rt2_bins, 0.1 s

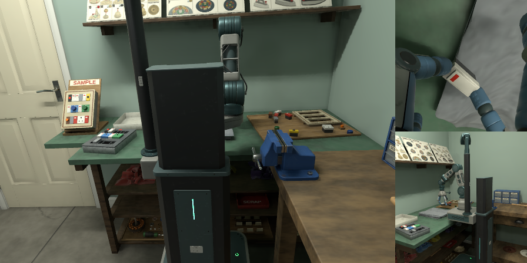R 462 -148 114, 0 -1 -100, 41 91 -1, 38, tips 0 -28 156, 97 0 156, 0 29 157, -97 0 156. Base. Camera -894 -99 539, 92 10 -37, 8 -100 -6

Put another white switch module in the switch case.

0 126 150 128 128 128 144 218 128 128 128 128 128 128 128 128 128 128 128 128 128 128 128
